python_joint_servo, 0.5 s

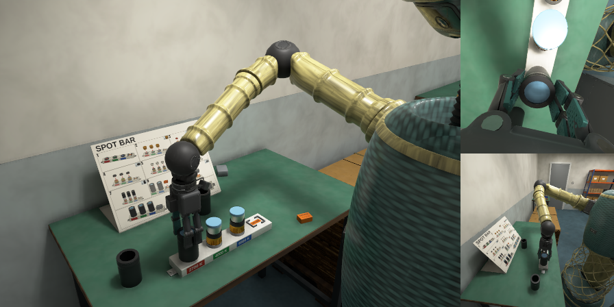R joints 111 24 63 116 -80 -67 -158, 607 34 908, 1 -1 -100, -89 45 -1, 56. Torso joints 618. Base. Camera 111 634 1496, 47 -78 -41, -86 -51 0
arm.servo_j([1.940, 0.417, 1.107, 2.022, -1.393, -1.162, -2.750])
arm.gripper.move(0.056)
torso.move(0.618)
base.move(0.000, 0.000, 0.000)

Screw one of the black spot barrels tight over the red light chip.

arm.servo_j([1.984, 0.392, 1.054, 2.019, -1.354, -1.116, -1.933])
arm.gripper.move(0.048)
